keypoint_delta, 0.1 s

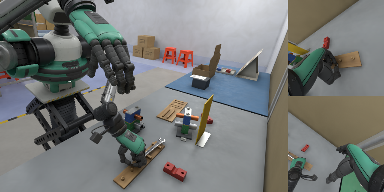R -69 122 349, 0 100 0, 82 0 -58, 96, tips 15 -12 123, 21 106 124, 4 106 125, -13 107 122, -28 104 102. L -14 479 442, 0 100 0, -97 0 24, 2, tips 17 -34 106, 18 -58 108, 6 -44 72, -10 -40 64, -22 -39 58. Base. Camera 483, 2 42 91, 100 -6 0

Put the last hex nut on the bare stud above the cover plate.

R500500500t500500500 L500494500505501498496501501t501496498i501505498m500500497r500500497l501500499 B500500500
